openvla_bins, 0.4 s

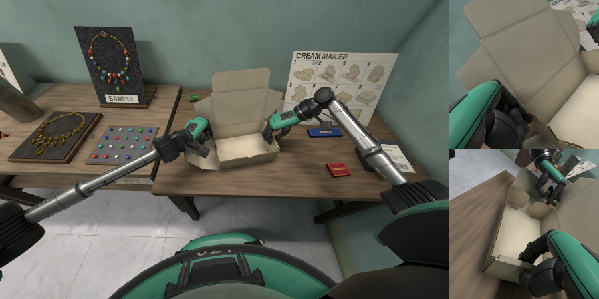R 190 -34 600, -8 62 78, -100 -9 -4, 1, tips 7 38 123, 22 53 124, 7 57 125, -10 43 56, -22 41 51. L -57 -60 602, 32 20 93, -27 96 -12, 0, tips 21 -44 80, 17 -48 125, 6 -43 74, -10 -40 66, -22 -39 60. Base. Head -7 49. Camera 525, 1 -58 -82

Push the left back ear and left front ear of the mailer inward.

128 129 130 128 128 128 0 128 128 128 128 128 128 128 128 128 128 128 128 128 128 128 158 122 134 144 117 121 0 128 128 128 128 129 128 128 128 128 128 128 128 128 128 128 128 128 128 128 128
